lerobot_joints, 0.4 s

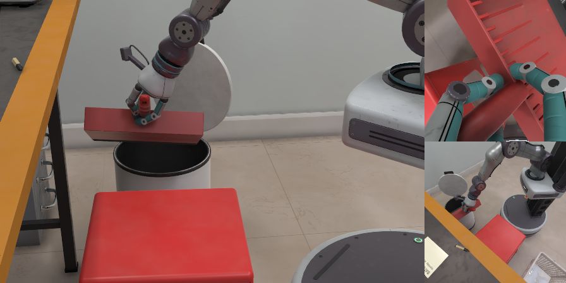R joints -21 60 85 4 132, 568 200 550, 48 19 -86, -26 -90 -34, 7, tips 0 2 119, 17 10 122, -8 4 123. Torso joints 340. Camera -274 1032 1070, 55 -71 -44, -79 -61 0
{"j1.pos": -21.4, "j2.pos": 59.7, "j3.pos": 85.4, "j4.pos": 3.7, "j5.pos": 131.7, "grip.pos": 6, "thumb_x.pos": 0.0, "thumb_y.pos": 2.4, "thumb_z.pos": 119.0, "index_x.pos": 16.9, "index_y.pos": 9.8, "index_z.pos": 121.7, "middle_x.pos": -7.5, "middle_y.pos": 4.3, "middle_z.pos": 123.3, "t1.pos": 339.8}

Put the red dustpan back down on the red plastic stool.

{"j1.pos": -26.5, "j2.pos": 55.3, "j3.pos": 104.5, "j4.pos": -16.6, "j5.pos": 118.3, "grip.pos": 0, "thumb_x.pos": 0.0, "thumb_y.pos": 11.2, "thumb_z.pos": 112.7, "index_x.pos": 5.1, "index_y.pos": 3.0, "index_z.pos": 115.2, "middle_x.pos": 5.3, "middle_y.pos": -3.1, "middle_z.pos": 115.3, "t1.pos": 339.9}
